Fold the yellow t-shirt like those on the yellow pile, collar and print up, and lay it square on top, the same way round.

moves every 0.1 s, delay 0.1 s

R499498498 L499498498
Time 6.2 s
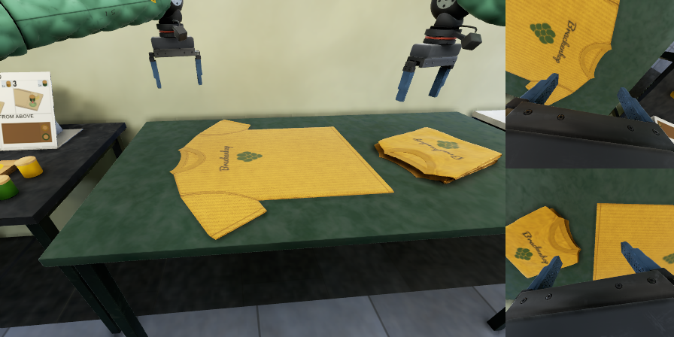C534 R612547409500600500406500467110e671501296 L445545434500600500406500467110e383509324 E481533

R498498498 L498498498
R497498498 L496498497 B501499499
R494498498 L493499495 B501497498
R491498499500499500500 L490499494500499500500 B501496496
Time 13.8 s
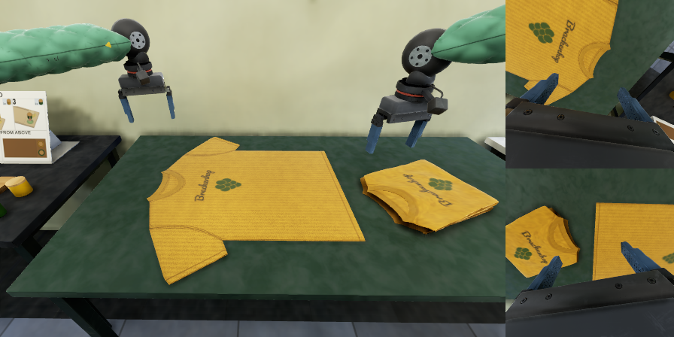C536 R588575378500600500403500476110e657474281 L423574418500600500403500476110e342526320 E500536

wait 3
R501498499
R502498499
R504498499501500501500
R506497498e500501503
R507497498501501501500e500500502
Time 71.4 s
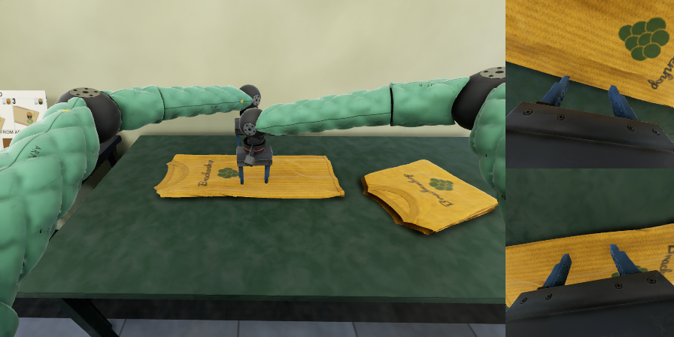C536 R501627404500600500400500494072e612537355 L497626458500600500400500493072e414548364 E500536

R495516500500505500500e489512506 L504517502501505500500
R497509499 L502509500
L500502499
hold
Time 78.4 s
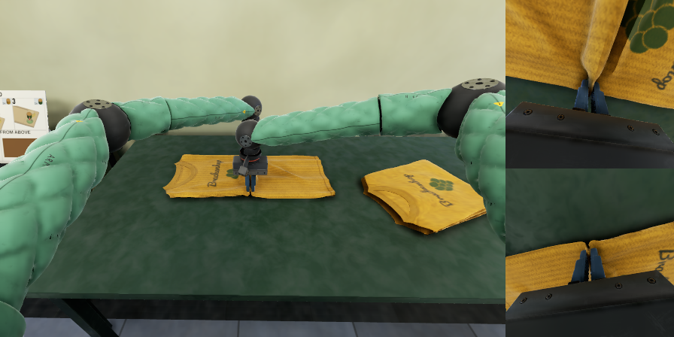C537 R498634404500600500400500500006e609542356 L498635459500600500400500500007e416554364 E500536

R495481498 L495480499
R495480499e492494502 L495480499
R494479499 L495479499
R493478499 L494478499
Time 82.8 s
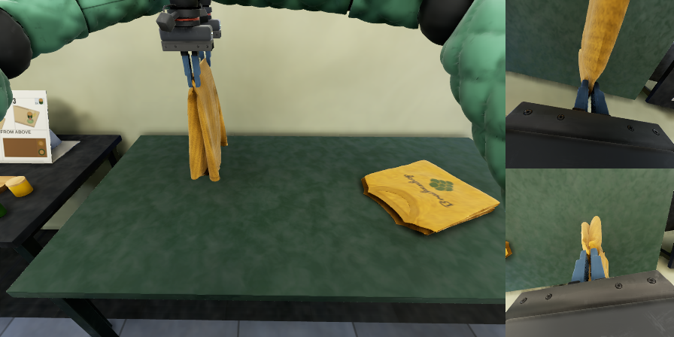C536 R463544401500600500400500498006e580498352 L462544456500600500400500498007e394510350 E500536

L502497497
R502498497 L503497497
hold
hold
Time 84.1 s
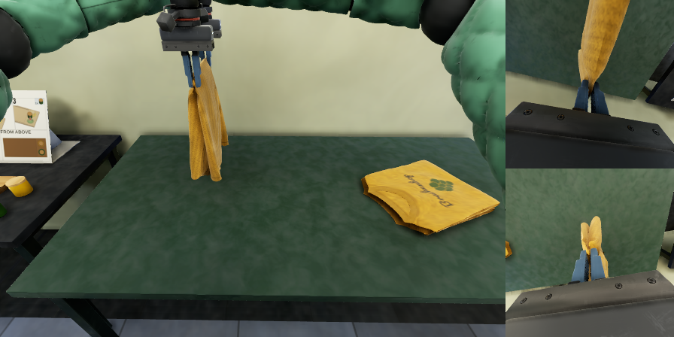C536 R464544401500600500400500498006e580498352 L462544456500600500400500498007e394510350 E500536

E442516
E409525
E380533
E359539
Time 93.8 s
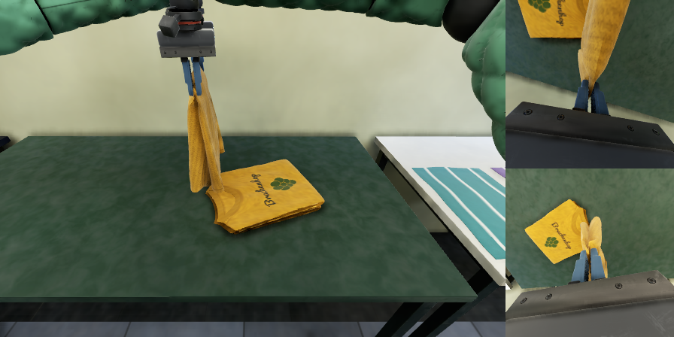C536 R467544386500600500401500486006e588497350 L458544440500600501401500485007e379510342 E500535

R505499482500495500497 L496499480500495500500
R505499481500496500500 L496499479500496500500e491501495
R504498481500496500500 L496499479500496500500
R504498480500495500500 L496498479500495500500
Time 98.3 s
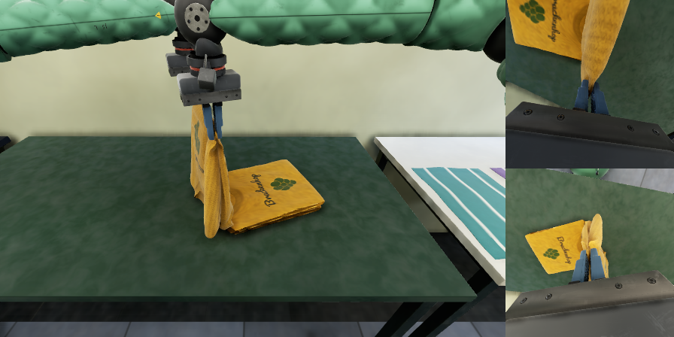C536 R481560363499600500407499463006e606504349 L460560414499600500407499463007e362513333 E500535

R521514507500499501500e518518500 L520514507500499501500
R522513507499500502500e520517498 L522512507500500502500
R523513507e520519498 L523512508
R524512508500500501500e521518497 L524512508499500501500
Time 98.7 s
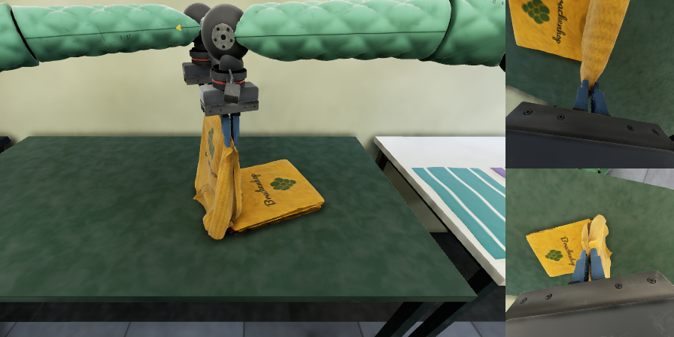C536 R489567366497600499407497463006e614509347 L469567417497600499407497463007e369514339 E500535

R524514508500500502500e521518496 L524514508499500501500
R523514508e521519496 L523515508500500502500
R523516508499500502500e521521496 L523515508500499503500
R523517508499500502500 L523516508499499503500
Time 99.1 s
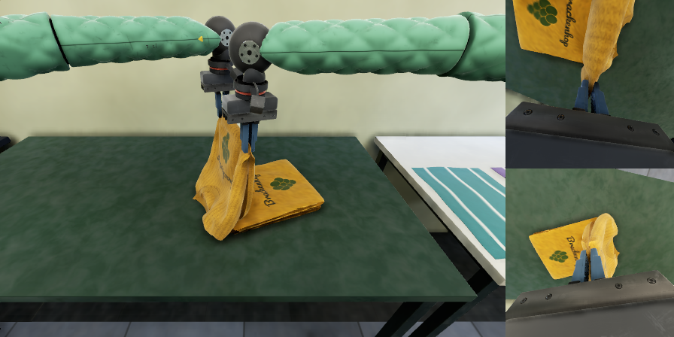C536 R499573370495600498407495463006e623515345 L478573422495600498407495463007e378516345 E500535

R523517508499500503500 L523516507499500503500
R521516507499499503500 L522517507499500503500
R521517507499499503500 L521517507
R521516507499500503500 L520517507499500502500
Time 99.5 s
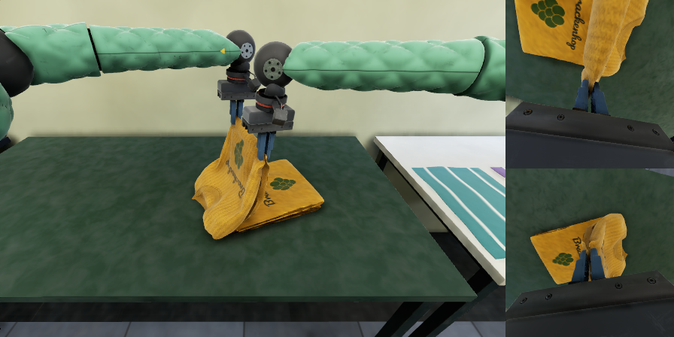C536 R508581374491600496408490462006e633523341 L488581425491599496408490463007e389518351 E500535

R520517507499500503500 L520516507499500503500
R520517507499500503500e516518493 L521517507499500504500e535511514
R520518507499500503500e515517493 L519517507e533511513
R519518507499500503500 L519517507499500503500
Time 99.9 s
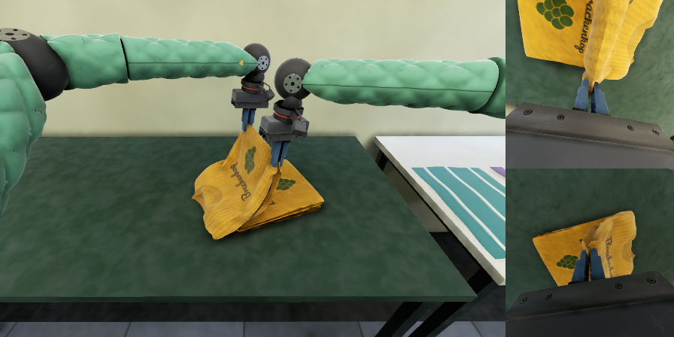C536 R517590378486599495408485463006e642530337 L497589429486599494408485463007e400522356 E500535

R517517506499500503500 L518517507499499504500
R518517506499500504500 L518517506499499504500
R517516506499500504500 L517517506499500503500
R516516506498500504500 L516516506499500504500
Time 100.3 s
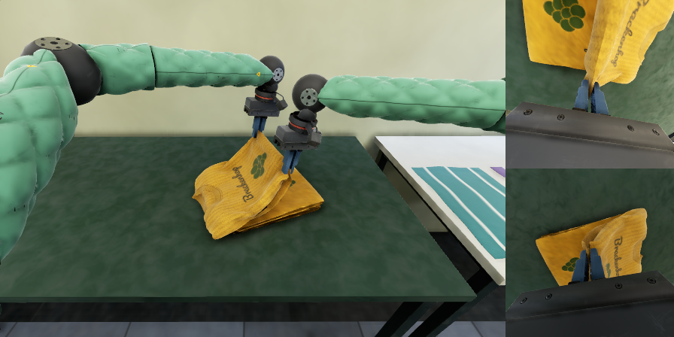C536 R525598381481598493409479463006e649537332 L505598432481598492409480463007e412525360 E500535

R515516506498500504500 L515516506499500504500
R516516506499500504500 L515516506499500504500
R515515505499500503500e509512493 L515515505499500504500
R514514505499500503500 L515514504499500504500
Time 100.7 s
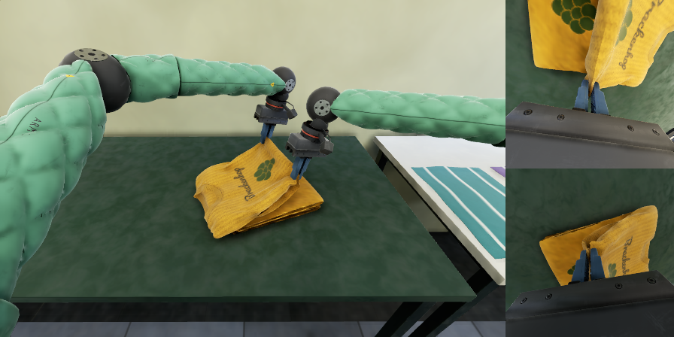C536 R532605384475596491411474464006e655544328 L511605435475596490411474464007e424530363 E500535

R513514505499500504500 L514514505499500503500
R513515504499500504500 L512514505499500503500
R513514505499500503500 L513515504499500504500
R513513505498500503500 L513513504499500504500
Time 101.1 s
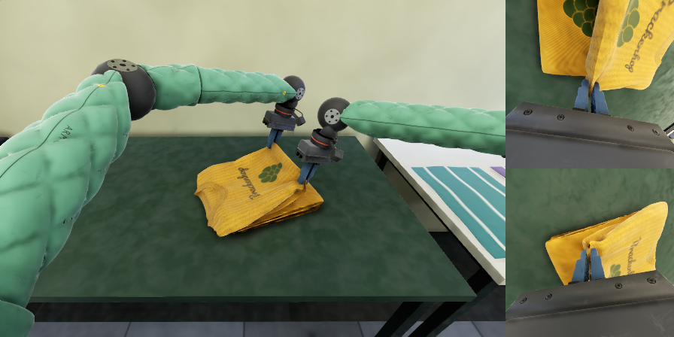C536 R538612386470595489412468465006e659548323 L517612438470595488412468464007e435535365 E500535

R512512504498500503500 L512512504499500503500
R511512504499500503500 L511512503499500503500
R510512503499500503500 L510512503499500503500
R510511504499500503500 L510511503499500503500
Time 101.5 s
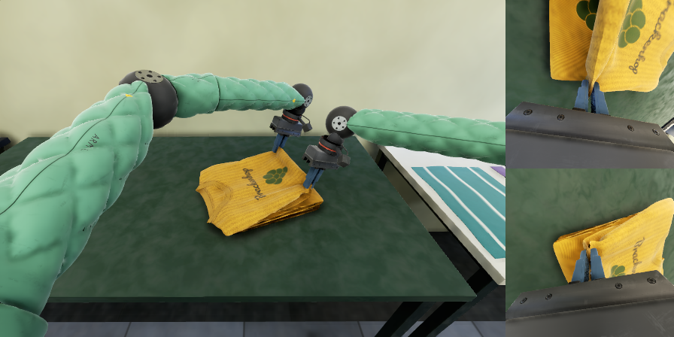C536 R543618389466593486414463465006e662553320 L523618440466593486414463465007e445540365 E500535

R509510504499500503500 L509510503499500503500
R509509503500500503500 L509510502499500503500
R508509502500500503500e501506499 L508508502
R507508502499500502500e500506500 L507508502500500502500e533519497
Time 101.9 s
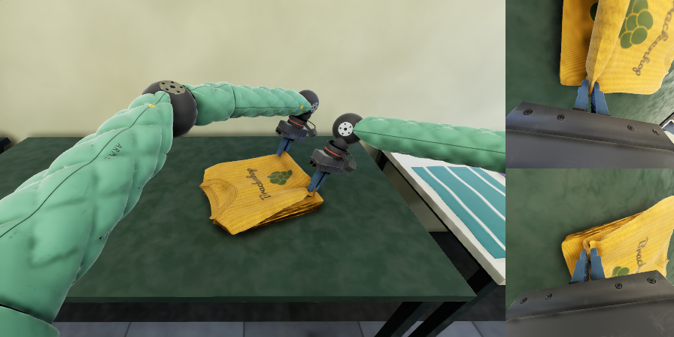C536 R548623391462591485415459466006e664557318 L527623441462591485415459466007e455544365 E500535

R506506503499500502500 L506507501500500502500e533517497
R506506502 L506505501499500502500
R504505500500500501500 L503504500
hold
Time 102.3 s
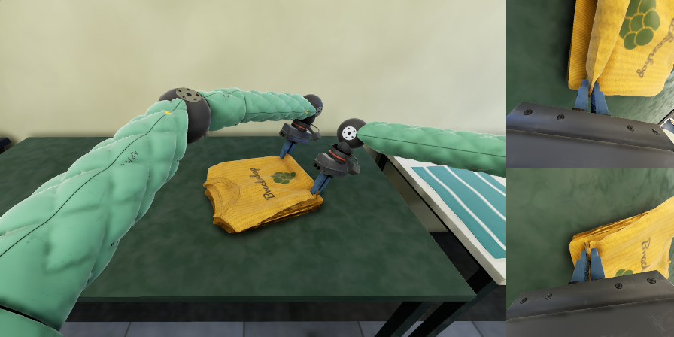C536 R551627392459590484417456466006e665558316 L530627443460590483417456466007e462548364 E500535

R499498499
hold
hold
hold
hold
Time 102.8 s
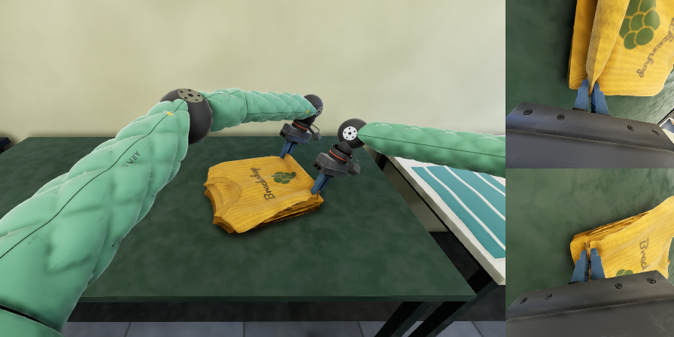C536 R551627392459590484417456466006e666559316 L530626443460590484417456466007e463548364 E500535

hold
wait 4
R499499499500500500526 L499499498500500500525
hold
hold
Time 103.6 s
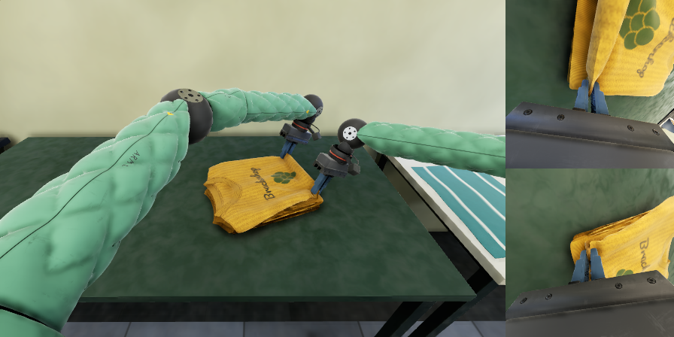C536 R551627392459590484417456466009e665559316 L530626443460590483417456466007e463548364 E500535

R499498499
hold
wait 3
R501496500 L500496499
R504492501500500499500 L504492501501500499500
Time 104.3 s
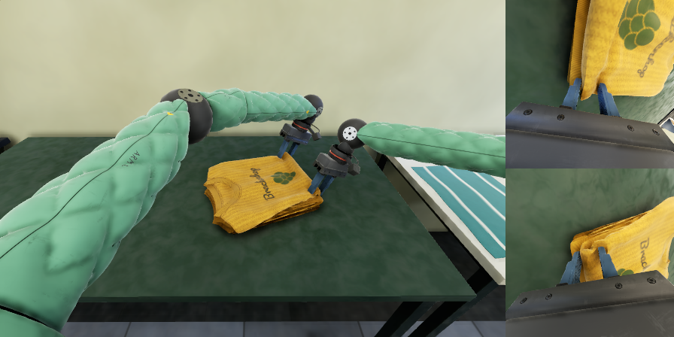C536 R551627392459590484417456466032e665559316 L530627443460590483417456466032e463548364 E500535

R507487502501500498500 L507488502501500498500
R508484503501500497500 L508485502501500498500
R507482502501500497500 L507483502501500497500
R504482501501500496500 L504482501502500496500
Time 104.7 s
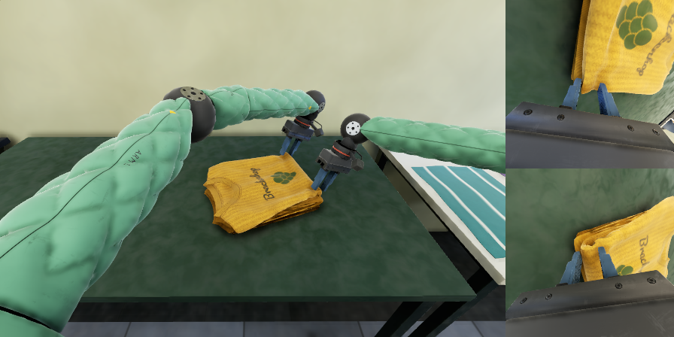C536 R554623393461591485416458466032e666557315 L533623444461591484416458466032e465547364 E500535

R502483500502500495500 L501482500502500496500
R500482500502500495500e495490506 L500482499502500495500
R499483499502500495500 L499483498502500495500
R498484499502500495500 L497485498502500495500
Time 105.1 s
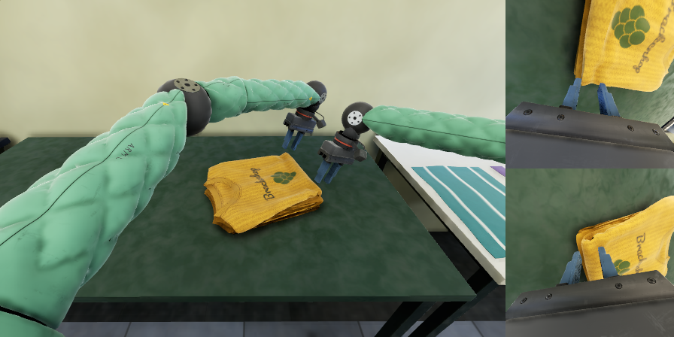C536 R555616394467593487413464465032e666553315 L535616445467593487413464465032e462543364 E500535

R497487498502500496500 L497488497502500495500
R497489498502500496500 L497489498502500496500
R497492498 L496491498501500498500
L498495498500500499500
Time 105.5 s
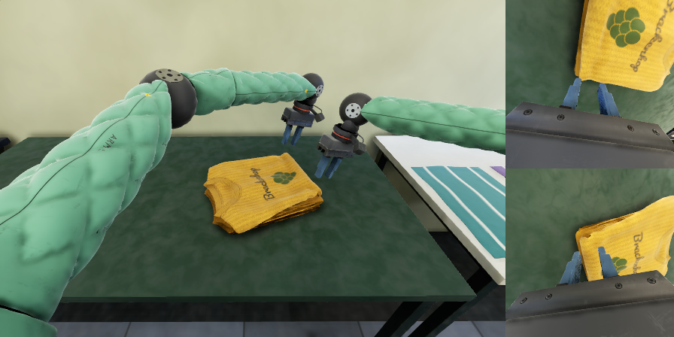C536 R555611394473596490411471464032e665549317 L534611444473596490411471464032e455539365 E500535

R499498499
hold
hold
hold
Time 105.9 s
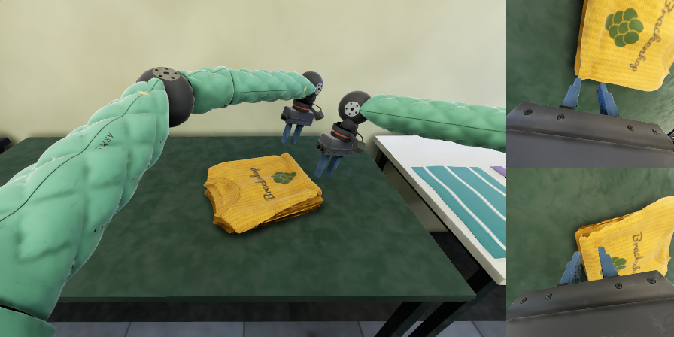C536 R554610393474596490411472464032e665548317 L534610444474596490411472464032e454538364 E500535

hold
R497498499 L497498499
R496498499 L496498499
hold
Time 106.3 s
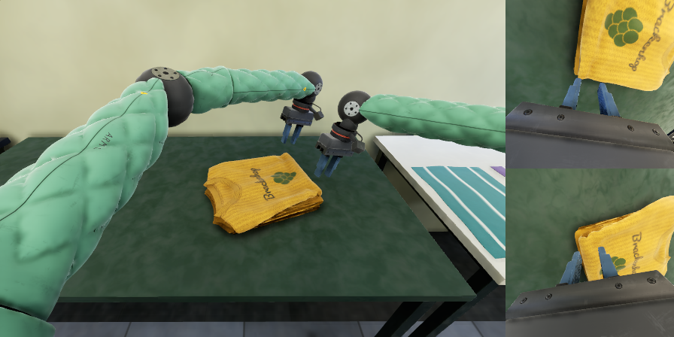C536 R554610393474596490411472464032e664548317 L534610444474596490411472464032e454538365 E500535

hold
hold
R496499494500500499510 L493499500501500499510
R492499488501500498500 L487499501501500498500
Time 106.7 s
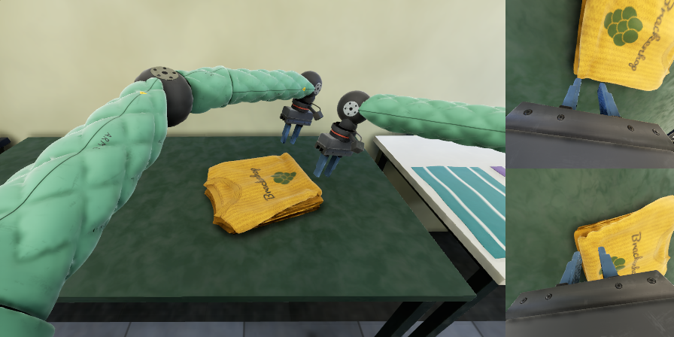C536 R554610393474596490411472464032e664548317 L533610444474596490411472464032e453538365 E500535

R489498485501500497500 L482498502
R488498484 L481498501501500498500
R487499482501500498500e494497506 L479498502501500497500
R486500481501500497500 L478498502501500497500
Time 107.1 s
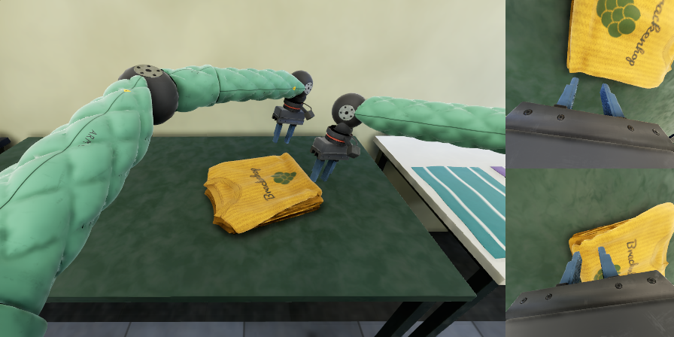C536 R549610387477597491410475464033e664548318 L526610446477597491410475464042e446537365 E500535

R484499480501500497500 L476498502501500497500
R483500479501500497500 L474498501501500497500e482503500
R482501479502500496500 L473499501501500496500
R480501479502500496500 L473498500501500496500
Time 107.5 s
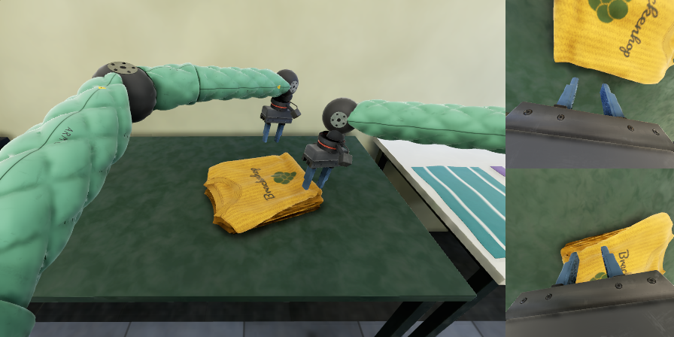C536 R543611379481598493409480464042e662546319 L516610447481598493409480463042e434536365 E500535

R479501478501500496500 L471499500501500496500
R478501479501500497500 L470498499502500497500
R477502479501500497500 L470499497502500497500
R475503479501499496500 L470499496502500496500
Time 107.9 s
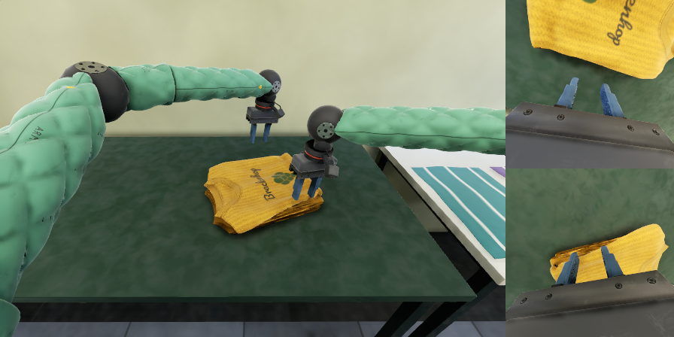C536 R534612370487599495408486463042e658544324 L504610447486599495408486463042e421536364 E500535

R474503481502500496500 L469500495501500496500
R472504480502500496500e476498522 L467502494501500496500
R473506481501500497500e475499522 L468504493501500497500e475506494
R472508481501500497500e472502523 L467506493501500497500
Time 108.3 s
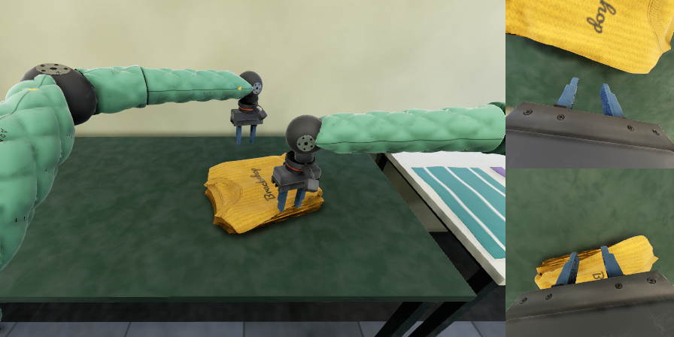C536 R524614362492600497408492463042e650542332 L491611445492600497408492463042e405536361 E500535

R473510482501500497500e473503522 L470507493501500497500
R475511484501500497500 L471509494501499497500
R477512487501500497500 L474510494501500497500
R479512489501500497500 L477510494501500497500
